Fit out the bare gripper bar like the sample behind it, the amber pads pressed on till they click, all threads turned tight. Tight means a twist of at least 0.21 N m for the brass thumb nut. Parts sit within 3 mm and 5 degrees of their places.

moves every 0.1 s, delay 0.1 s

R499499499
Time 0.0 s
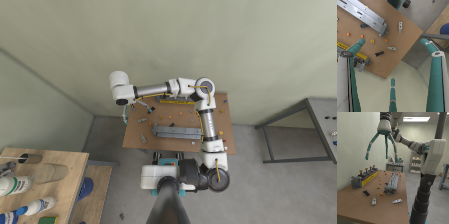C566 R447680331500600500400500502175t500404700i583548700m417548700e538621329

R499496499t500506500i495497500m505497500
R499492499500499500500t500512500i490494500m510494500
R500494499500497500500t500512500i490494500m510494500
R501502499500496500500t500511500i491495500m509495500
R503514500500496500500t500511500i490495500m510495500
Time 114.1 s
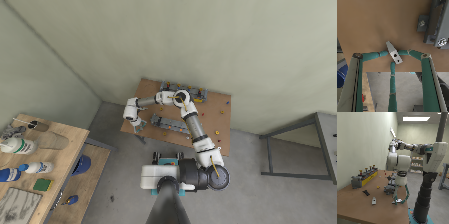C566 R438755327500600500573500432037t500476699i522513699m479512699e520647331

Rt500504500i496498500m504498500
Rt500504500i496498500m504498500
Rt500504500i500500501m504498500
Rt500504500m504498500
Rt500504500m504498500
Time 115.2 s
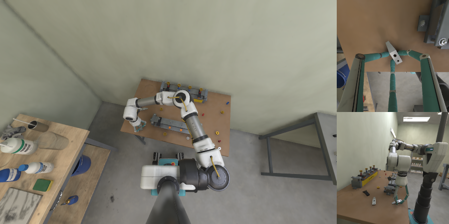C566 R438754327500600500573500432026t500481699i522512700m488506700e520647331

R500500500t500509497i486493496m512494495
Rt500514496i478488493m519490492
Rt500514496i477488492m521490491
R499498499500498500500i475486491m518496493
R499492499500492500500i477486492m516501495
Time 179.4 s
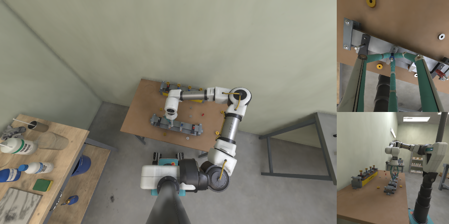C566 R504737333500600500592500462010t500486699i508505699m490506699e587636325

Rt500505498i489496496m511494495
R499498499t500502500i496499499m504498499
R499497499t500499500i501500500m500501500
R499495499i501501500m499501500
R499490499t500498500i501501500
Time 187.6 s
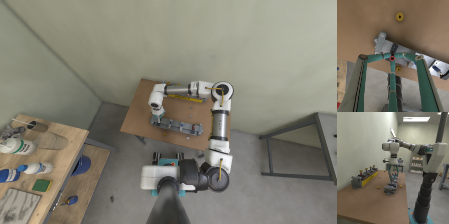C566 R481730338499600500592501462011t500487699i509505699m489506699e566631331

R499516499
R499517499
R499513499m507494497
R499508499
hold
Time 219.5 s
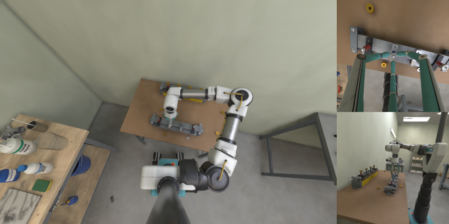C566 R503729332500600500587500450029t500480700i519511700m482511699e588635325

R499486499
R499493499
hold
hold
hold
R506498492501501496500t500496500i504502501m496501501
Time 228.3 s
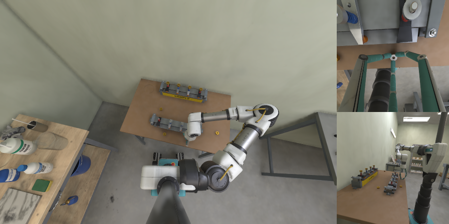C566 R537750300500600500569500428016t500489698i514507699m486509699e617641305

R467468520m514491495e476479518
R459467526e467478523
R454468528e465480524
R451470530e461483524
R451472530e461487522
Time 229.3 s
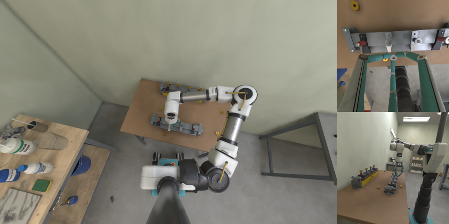C566 R502726323500600499569499428016t500489698i513508699m486508699e588627323

R451479530
R454482528
R461487524e467497508
R469492519
R480495512
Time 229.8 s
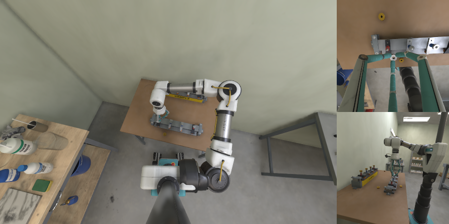C566 R484719335500600499569499428016t500489698i513508699m486508699e571626328

hold
hold
hold
hold
R498508501498500499500
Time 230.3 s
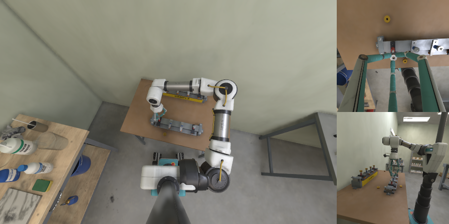C566 R480718338500600500569500428016t500489698i513508699m486508699e566625329

R498517502496500498500
R498524502t500508498m515492494
R498524501498500499500
R499519499
R499513499
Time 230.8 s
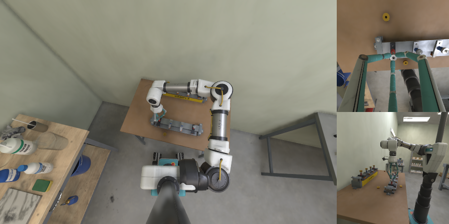C566 R480726338502600496569496428016t500488699i513508699m486508699e564630331

R499510499
R499509499
R499506499
hold
hold
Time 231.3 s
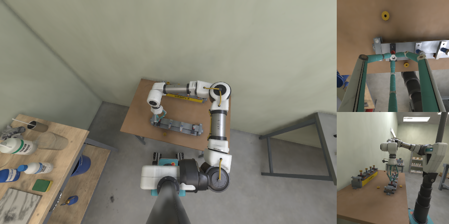C566 R480730338502600496569496428016t500488699i513508699m486508699e564633332

hold
R499502499
R499504499
R499506499m516493494
R499506499
R499504499
hold
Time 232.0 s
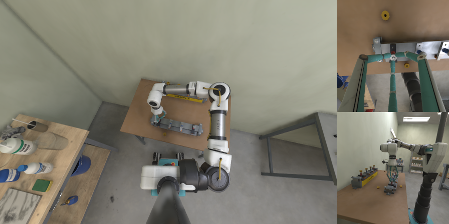C566 R480732338502600496569496428016t500489699i513508699m486508699e563634332

hold
hold
Rt499506498i490496497m512494496
R499498499t500502499i497499499m504498499
R499497499t500499500i501500500m499500500
R499495499500499500500t500499500i501500500m499501500
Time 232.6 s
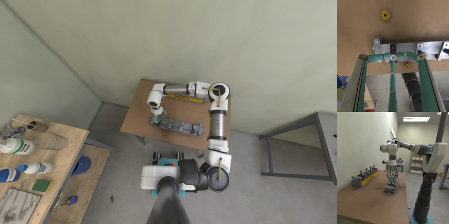C566 R480733338502600496569496428017t500488699i514508699m485509700e563634332

R499490499502491501500t500498500i501501500m499501500
R500485501504482502500t500498500i502501500m499501500
R501483513504469502500t500493500i505503500m496502500
R502485527502458501500t500487500i510505500m491505500
R503495542501452501500t500486500i510506500m490506500e502512502
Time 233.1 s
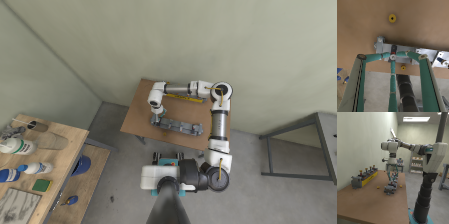C566 R480728341500600500585500447028t500482699i518511699m482511700e565633332

R503507551500449500500i506504500m494503500e499519504
R504520553500448500500e496526506
R504529550501448500500e492529506
R503537541501451500500
R502540532501455500500
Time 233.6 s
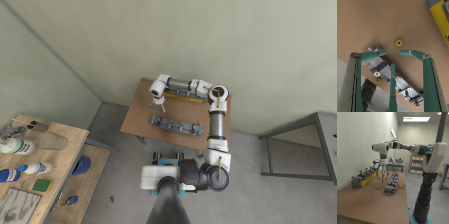C566 R482734362500600499598500517048t500470699i526515699m474515700e564641333

R501538520501463500500
R501533511501472500500
R500521504501483500500
R499511501
hold
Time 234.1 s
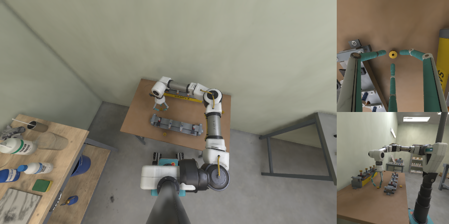C566 R483748369500600500581500558048t500470699i526515699m474515700e561651334

R499500499500499500500
hold
hold
hold
R499507498t500504500i496497500m505497500
R499514497
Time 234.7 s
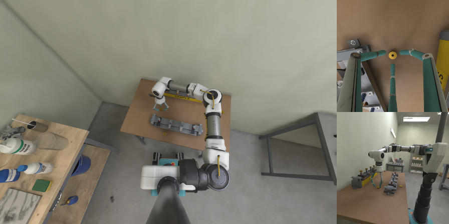C566 R483749369500600500580500559048t500470699i526515699m474515700e561652334

R499514497t500504500i496497500m505497500
R499509498t500504500i496498500m505497500
Rt500504500i496498500m505497500
Rt500504500i496498500m505497500
Rt500504500i496498500m505497500
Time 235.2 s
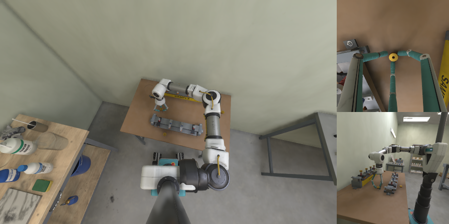C566 R483753369500600500580500559032t500477699i519511699m482510700e561654334

Rt500504500i496498500m505497500
Rt500504500i500499500m501500499
R499498499500499500500t500504501i501500500m500501500
R499493500500492500500t500502499i495498498m506497498
R499486499500483500500t500507497i486493495m514491495
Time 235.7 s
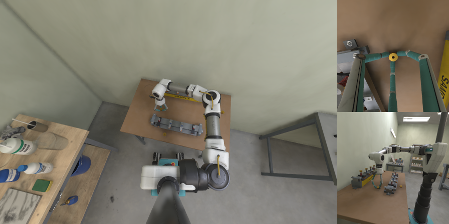C566 R483753369500600500580500560025t500482700i518510700m485509700e561654334

R499479493500470500500t500512495i478488492m521488492
R499474486500460500500t500515495i477487491m522489491
R498470479500453500500m522491491
R497467474500451500500
R497466471500450500500i478488492e511481497
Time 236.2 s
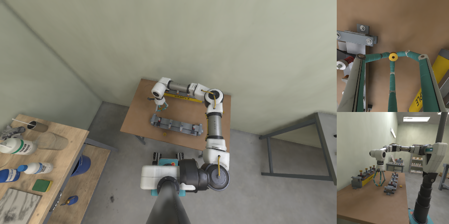C566 R483745365500600500548500588020t500484698i516509699m487506699e563650334

R497466469500450500500i479488492e509480497
R497466469500450500500
R498466468499450499500i478487492m522492492
R497466468499450499500
R497467467500450499500
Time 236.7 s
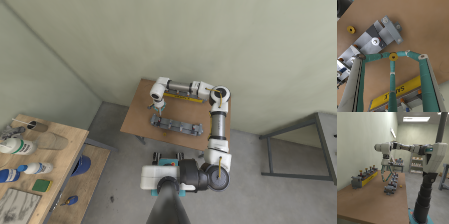C566 R482731353499600500477499597020t500484698i517509699m487507699e567642333

R497469468500453500500
R497472470500457500500
R497478474499465500500
R498485478499474499500t500512496i476489491e502491498
R498491485500484499500e499494499
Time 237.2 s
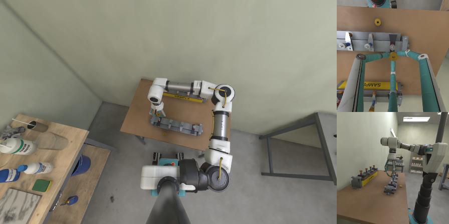C566 R481719341499600500422499562020t500484698i518509700m488508699e569637332

hold
hold
hold
R499499500499500500500
R499499499
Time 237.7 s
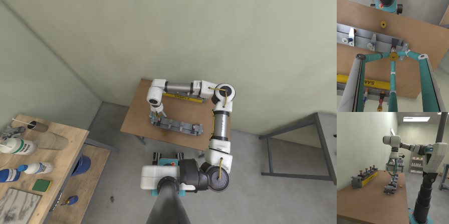C566 R481717337500600500414500551020t500484698i518509700m488508699e569635331

R499499499
hold
R500501500501500502500
R501504501502500505500
R502507502503500506500
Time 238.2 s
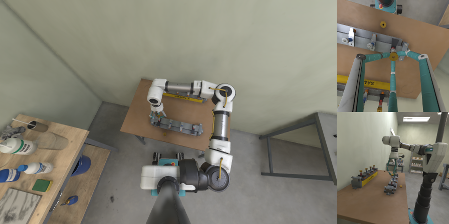C566 R481717337499600500414499550020t500484698i518509700m488508699e569636331

R501508501
R500510500
R499514499
R498517499t501512497i475490491m521492492
R498518499
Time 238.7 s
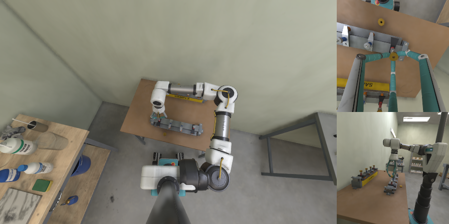C566 R481722338494600502414494550020t500484698i518509700m488508699e573639331

R499516499
R499512499t501511496
R499509499
R499508499
R499506499
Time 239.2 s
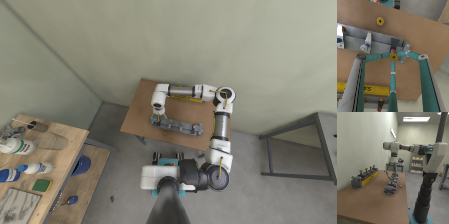C566 R481728338494600502414494550020t500485698i517510700m488508699e572643332

hold
hold
R499500499t501510497i476488490
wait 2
R498500499498524497500
R498500498496548495500e485492503
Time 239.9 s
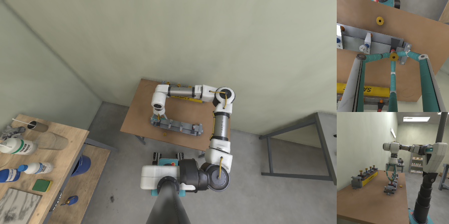C566 R481730338494600502414494551020t500485698i517510699m488508699e572644332

R498500498496567495500
R498500497498573497500
R498500497499574499500
R498500496500575500500
R498500497500575500500t501511497i475490491m520492492e498492499
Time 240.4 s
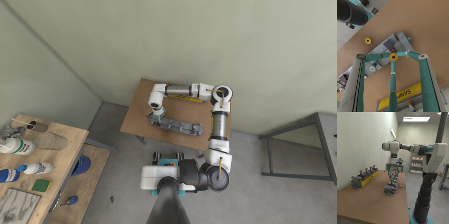C566 R481729337500600500493500600020t500484698i517509699m488508699e568640332

R497500497500575500500t501511497
R497500498500575500500t501510497
R497500498500574500500t501511496
R497500499500574500500t501510497m521492492
R496500499500575500500t501510497e498492499
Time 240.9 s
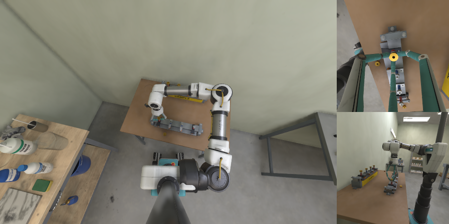C566 R480730337500600500585500553020t500484698i517510699m488508699e567637332

R497500500500575500500t501510497e497489498
R497500500500575500500t501510497
R497500501500575500500
R498500501501575500500
R498500501501575500500
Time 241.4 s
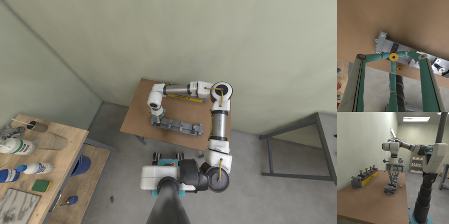C566 R480729337500600500586500449021t500485698i517510699m488509699e565632331

R498500501500574500500e497489498
R499500502500574500500
R500500502500575500500
R500500501500575500500
R501500501500575500500e497486496
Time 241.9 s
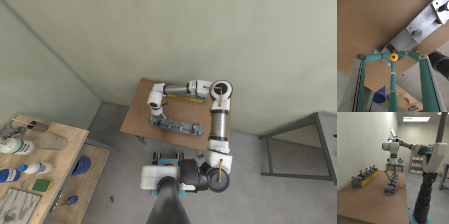C566 R480730338500600500495500400021t500484698i517509699m488508699e563628331

R501500501500575500500
R501500500500575500500t501510496i475491490
R501500499500575500500t501510497
R501500499500570500500
R501500499500550499500
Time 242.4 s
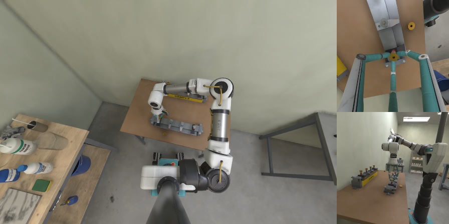C566 R480730339499600500409499459021t500485698i517510699m488508699e561621329

R500500499500527499500
hold
R499500499500503500500
hold
hold
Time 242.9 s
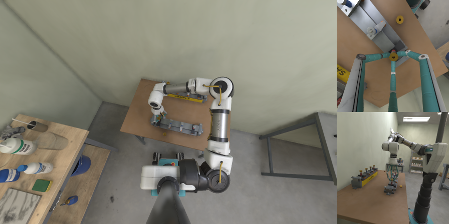C566 R481730339500600500400500491021t500484698i517510699m488508699e560618328

hold
R499500499500494500500t501505498i487495496m511496496
R499500499500485500500t500501500i500500501m500500501
R498500499500465500500t500499500i501500500m499501500
R497500498500446500500t500498500i501500500m499501500
R497500498501432500500t500498500i502500499m499502499e505516505
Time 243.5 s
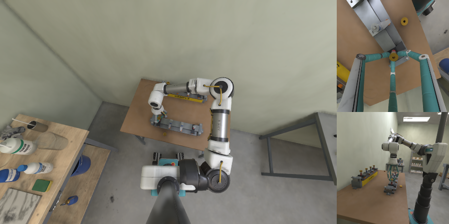C566 R481730339500600500405500468024t500483699i518511700m485509700e561620328

R497499497501427500500t500497500i502501500
R498499498501425500500i502501500m499501500
R499499497500425499500i501500500m497502500
R499499498500425499500t500499500i499499500m496502500e506513503
R500499498500425500500t500499501
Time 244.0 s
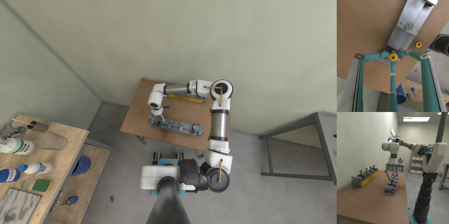C566 R480730338500600500482500402030t500480699i521512699m483511699e563627330

R499498498500424500500t500498501m498500500
R500499498500424500500
R499499499500424500500e506511502
R499499499501425500500
R499499499500425500500
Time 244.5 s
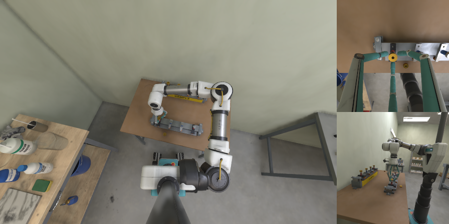C566 R480730337500600500580500440032t500478699i519511699m481511699e565632331

R500499499500425500500
R500499499500425500500
R499499499500424500500e505509501
R499499499500424500500
R499499499500424500500
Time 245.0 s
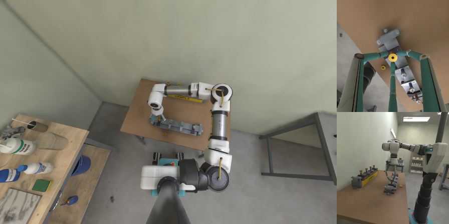C566 R480730338500600500590500544032t500478699i519511699m481511699e567636332

R499499499500425500500
R500500499500425500500e504509501
R499499499500425500500
R499499499500424500500
R499500499500424500500
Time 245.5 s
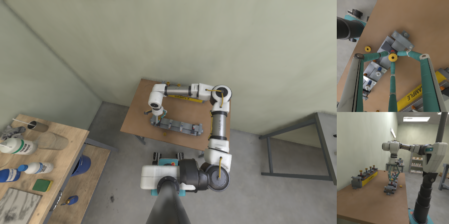C566 R480730338500600500502500600032t500478699i519511699m481511699e568641333

R499499500500424500500e503504500
R499499500500425500500
R498499499501429500500
R498499499501449500500
hold
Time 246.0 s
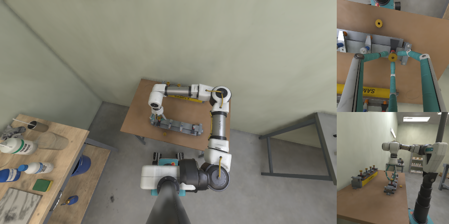C566 R480730338500600500413500549032t500478699i519511699m481511699e568643333

R499499499500490500500
R499499499
hold
hold
R499499499500508499500t500505500i496498500m504498500
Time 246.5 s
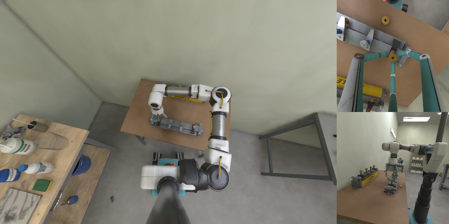C566 R480730338499600500406499535032t500478699i519511699m481511699e568644333

R499499499500518499500
R499499499500538500500t500505500i496498500m504498500
R499499499500556500500t500500499i496498500m504498500
R499499499500569500500t500504499i497498499m503497499
R499499498500574500500t500510497i489494496m510494496e500492500
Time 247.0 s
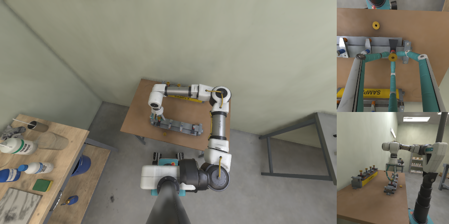C566 R480730338500600500433500574025t500481699i517509700m485510700e568643333

R499500499500576500500t500516495i481491493m516490493
R499499499500577500500t500512496i484494495m512491495
R499499499500577500500i484495495
R499499499500577500500m512490495e499491498
R499499499500576500500i485496495
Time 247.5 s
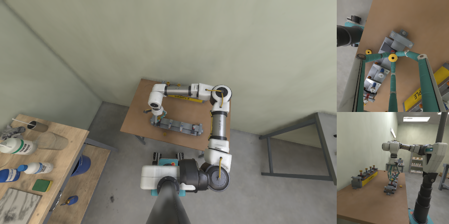C566 R480730338500600500536500593021t500483699i516507699m486510699e567640332

R499499499500576500500
R499499499500576500500i484495494m513489494
R499499498500576500500t500510497i485495495m512490495
R499499498500576500500
R499499498500577499500i485495495
